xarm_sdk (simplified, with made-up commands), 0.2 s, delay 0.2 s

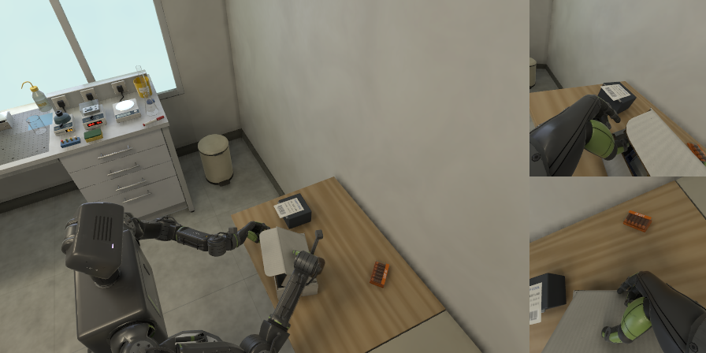R 625 -17 981, -10 77 -63, 70 -40 -59, 46, tips 15 3 124, 15 85 125, 6 44 74, -10 40 66, -22 40 59. L 547 138 963, 78 -45 -44, -50 -86 -1, 19, tips 15 -23 125, 16 -71 125, 6 -44 74, -10 -40 66, -22 -40 58. Base. Camera 266 -598 2106, 25 66 -71, 91 -41 -5
right.set_servo_cartesian([625.2, -16.9, 981.4, -136.9, -29.8, 35.6])
right.set_gripper_position(410)
right.move_thumb(15.1, 3.3, 123.9)
right.move_index(15.1, 85.4, 125.4)
right.move_middle(6.5, 43.8, 74.1)
right.move_ring(-9.7, 40.5, 65.8)
right.move_little(-21.8, 39.6, 59.1)
left.set_servo_cartesian([547.3, 138.3, 963.4, -179.2, -64.1, -31.0])
left.set_gripper_position(169)
left.move_thumb(15.5, -23.1, 124.6)
left.move_index(15.6, -70.8, 125.3)
left.move_middle(5.8, -43.6, 74.2)
left.move_ring(-10.0, -40.0, 66.0)
left.move_little(-21.9, -39.9, 58.2)
base.move(0.0, 0.0, 0.0)

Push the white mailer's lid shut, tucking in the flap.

right.set_servo_cartesian([624.9, -15.7, 981.9, -137.0, -29.9, 35.7])
right.set_gripper_position(380)
right.move_thumb(13.0, 6.5, 123.9)
right.move_index(14.8, 84.1, 125.4)
right.move_middle(6.5, 43.9, 73.8)
right.move_ring(-9.7, 40.5, 65.4)
right.move_little(-20.8, 38.6, 60.0)
left.set_servo_cartesian([511.4, 164.7, 1003.4, -173.7, -57.8, -47.9])
left.set_gripper_position(218)
left.move_thumb(15.5, -19.5, 124.5)
left.move_index(15.4, -74.7, 125.2)
left.move_middle(5.7, -43.3, 73.9)
left.move_ring(-10.1, -40.4, 66.0)
left.move_little(-21.4, -39.5, 59.0)
